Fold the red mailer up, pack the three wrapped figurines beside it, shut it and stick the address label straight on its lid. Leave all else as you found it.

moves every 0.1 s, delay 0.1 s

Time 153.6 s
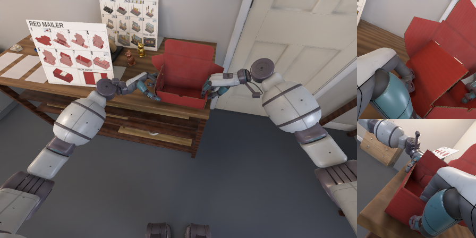C556 R538633373463592509409462516000t522548652i524573655m509558578e629615270 L480631384588543482476509403074t522500653i530450581m508360653e382626265

R499515500t502520492i504476490m500498501 Lt495501500
R499509500 Lt496497500m502513502
R499503501 Lt496494501m503513502
R500498503498499500500 L500501500500498500500t497490501
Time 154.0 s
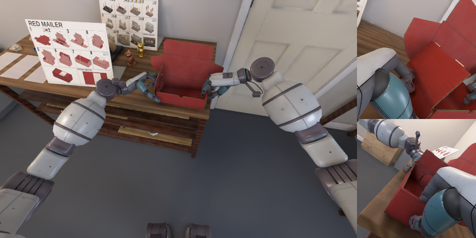C556 R538632372464593508409463516000t522548652i524572654m509557578e629615269 L480631383589543483477509403080t519508652i530450581m508366654e381626263

R500497507498497501500 L501500500500496500500
R501497510499495501500 L501500499501495500500
R502498512499494501500 L501500498501494500500t497493501
R502499513499493500500 L502501498501494499500t498489502m503513502
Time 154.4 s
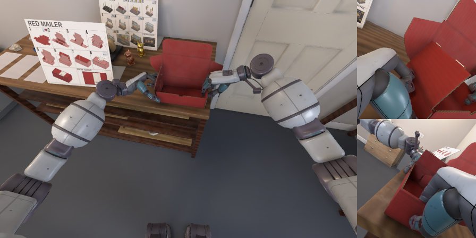C557 R538631375463593505408463511000t522547652i524571654m509557579e626613274 L480631383589544489483509402079t518507652i530450581m509366654e379625260

R502500514499493500500 L502501498501494499500t498485503
R502500513499493501500 L501501498501494500500
R501501510499494501500 L501500498501495500500t497484502m503514502
R500501507499496500500 L501500498501496500500t497483502
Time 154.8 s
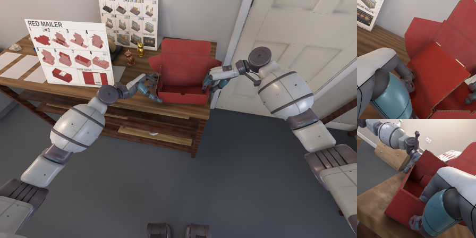C557 R539631380463593501407463502000t522547652i524571654m509557578e621611282 L480632383590543497493509401078t518506653i530450581m511365654e378626256

R500503504499498500500
R500503502
R500502500
hold
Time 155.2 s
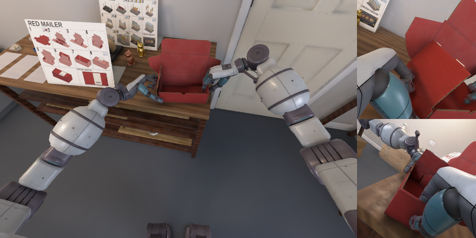C557 R539632382463593500407463500000t522547652i524571654m509556578e620611283 L480631383590543500496508400077t518505653i530450581m511364654e378626256

hold
Lt494508498m501488497
Lt494514496m501486496
Lt494516495m501486496
Lt497517493m500492497
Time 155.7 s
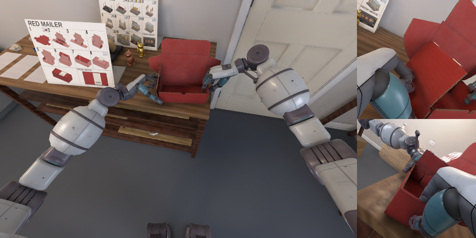C557 R539632382463593500407463500000t522547652i524571654m509557578e620611283 L480631383590543500495509401096t513517650i530450581m512351651e378626256

Lt498515493m500500501
Lt498513493m500503502
Lt499506497m500504502
hold
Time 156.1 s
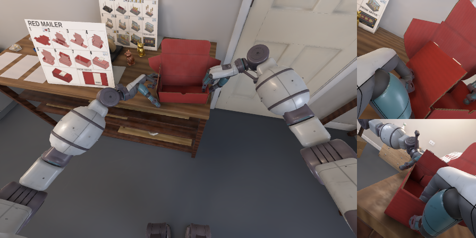C557 R539632382463593500407463500000t522547652i524571654m509557578e620611283 L480631383590543500495510401111t510532642i530450581m512352652e378627256

hold
Lt500503498
Lm500501500
L500500499
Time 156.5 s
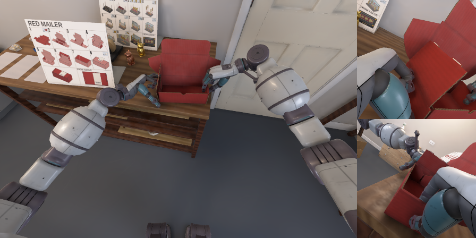C557 R539632382463593500407463500000t522547652i524571654m509557578e620611283 L480631383590543500495510401110t511532642i530450581m512353652e378627256

L500499498t500499500
Lt500498501
hold
Lt500498502
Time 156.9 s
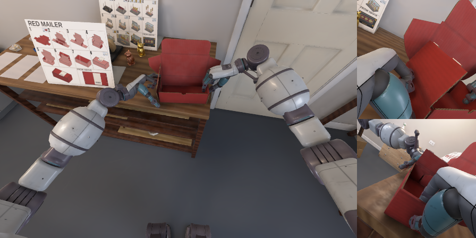C557 R539632382463593500407463500000t522547652i524571654m509557578e620611283 L480631382590543500495510401109t511531643i530450581m512354652e378626255

hold
L499500500t500501500i500501501
L495500501500501500500t499507496
L489500502500502500500
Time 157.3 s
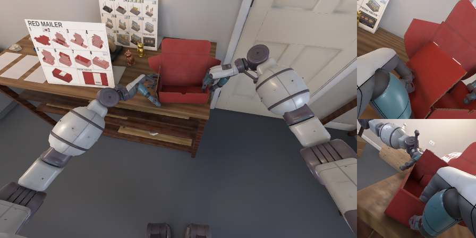C557 R539632382463593500407463500000t522547652i524571654m509557578e620611283 L479631382590543499495510401104t511527645i530450582m512354652e377626255

L482499504501503500500i500499499
L478498504501504499500t500502499
L475496505501504499500t500500501i500498498
L473494504501503500500i500499500
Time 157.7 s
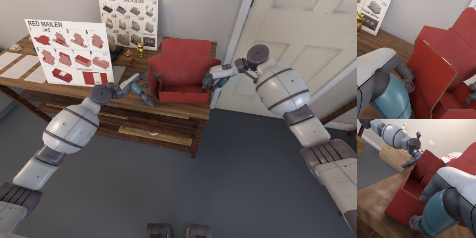C557 R539632382463593500407463500000t522547652i524571654m509556578e620611283 L470630384590542495490511401109t511531643i530449581m512354652e375624255

L472491504501502500500t500502499i500501500m499500500
L473486503501502500500t499504498i500501501m496499500
L473480502502503501500m495499500
L475473501503504502500m496499500e485484504
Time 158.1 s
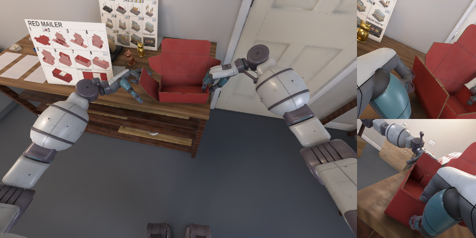C557 R539632382463593500407463500000t522547652i524571654m509556578e620611283 L458624385590543493486513402105t511527645i530450581m509353652e371621255

L476465501506505502500m497500500e485483507
L478462501507506503500t499505497e489485509
L480463501507507503500m499500500e492486511
L485467501507506503500t500503498
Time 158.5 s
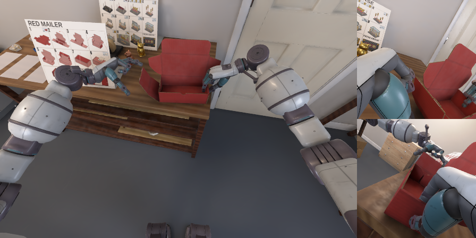C556 R539632382463593500407463500000t522547652i524571654m509557578e620611284 L449608385587548490477522405109t510530643i530450582m506353652e366614259

L489477501505505502500
L494486501503503501500
L497494501t500499501
Lt500498501
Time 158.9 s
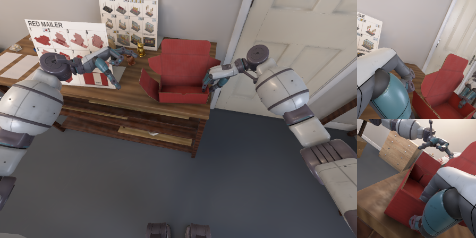C557 R539632382463593500407463500000t522547652i524571654m509557578e620611283 L445601385586550489473526408109t510531643i530450582m506353652e364611261

Lt500499500
Lt500502499
Li500502503
Lt502497502i500505528m499521503
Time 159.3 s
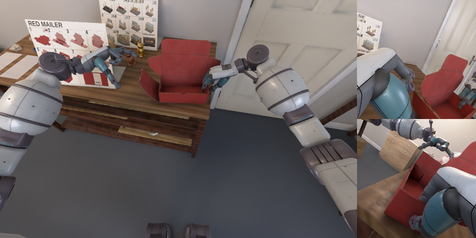C557 R539632382463593500407463500000t522547652i524571654m509557578e620611284 L445601385586550489473526407109t510531643i530450582m506353652e365611261

Lt506491505i500484561m500559494
Lt509486507i496438568m502585460
Lt509487506i495424543m503568445
Li494437510m503532454
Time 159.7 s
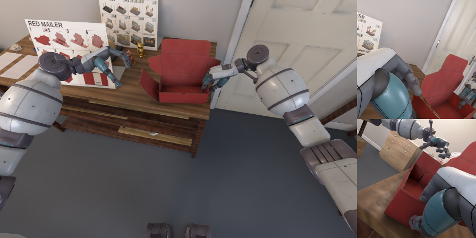C557 R539632382463593500407463500000t522547652i524571654m509557578e620611284 L445601385586550489473526407078t519518650i527401657m507438619e365611261

Lt503496502i495471496
Li496488497m500502492
Lm500500494
Lt500494501i499506501m500500495
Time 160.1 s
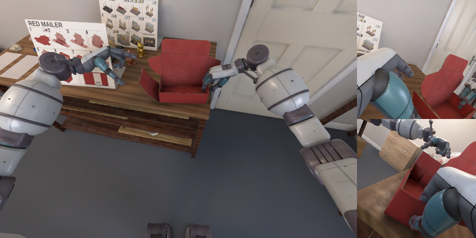C557 R539632382463593500407463500000t522547652i524571654m509557578e620611284 L445601385586550489473526407085t521514652i522371653m508446596e365611261

L500500500502502501500t500491502i500511502
L500500500504504502500t500488501i500513501
L499499501508507503500t500489500i500511500
L498499502512510504500t500489500i500511500
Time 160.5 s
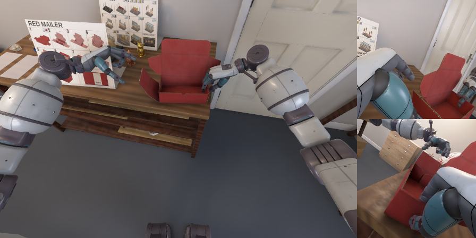C556 R539632382463593500407463500000t522547652i524571654m509557578e620611284 L445601385584553488467532411065t522501653i521385654m509446593e366612263

L499499502514513505500t500490500i500511500
L499499502515514506500t500489500i500511500
L499498501515514507500t500489500i500511500
L499498501515513507500t500489500i500511500
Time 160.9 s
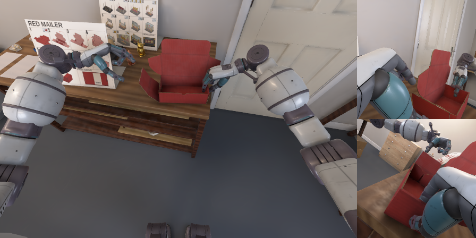C557 R539632382463593500407463500000t522547652i524571654m509557578e620611283 L444601386576563485447546429046t522488653i521399654m509446593e371612271

L498498501515513506500t500490500i501511500
L498498501515514506500t500490500i500505500
L499498501515514506500t500491500i500504500
L499498501515514507500t500501500
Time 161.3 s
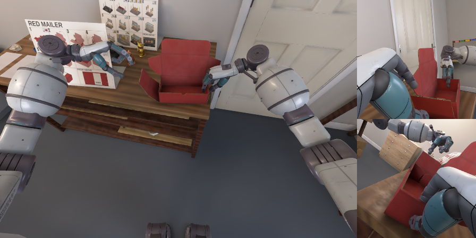C557 R539632382463593500407463500000t522547652i524571654m509557578e620611283 L443600386567573487431555453029t522476653i522408654m509446593e374610279

L498498500515514507500t500494499i501511499m500500498
L498498500515513506500t500499500i500501500m500500501
L499499500515513506500t500499500m500500501
L499499500515514507500t500492499i501506499m500500499
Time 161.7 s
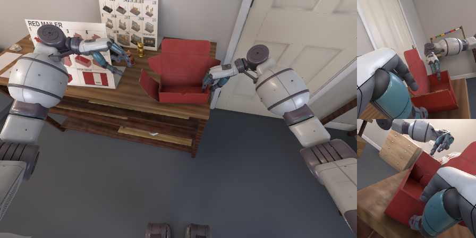C556 R539632382463593500407463500000t522547652i524571654m509557578e620611284 L442600386557581492419555481025t522474653i522412654m509446593e376607285

L500500500513512506500t499500500i500499500m499500500
L501501500511510504500t500498500i500501500m499500500
L503504500507507503500t500502501i499496501m500500501
L505506501503503502500e500498503
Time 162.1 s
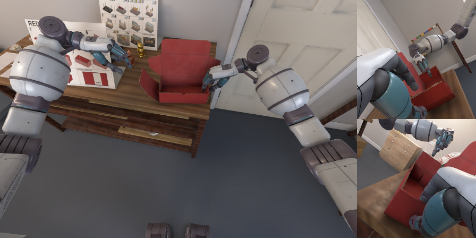C557 R539632382463593500407463500000t522547652i524571654m509557578e620611284 L442601386551586498414551503022t521472653i523413654m508446593e378605289

L507508501501501501500
Rt503521491i504478491 L507509500
L507509500
L508509500
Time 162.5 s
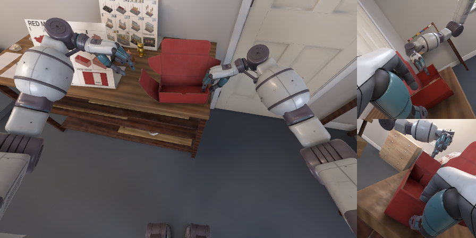C557 R539632382463593500407463500000t522547652i524571654m509557578e620611283 L445605386550586499414550505023t521472654i522412655m509446593e379605289

L508508500
L507508500
L505507500
L504505500
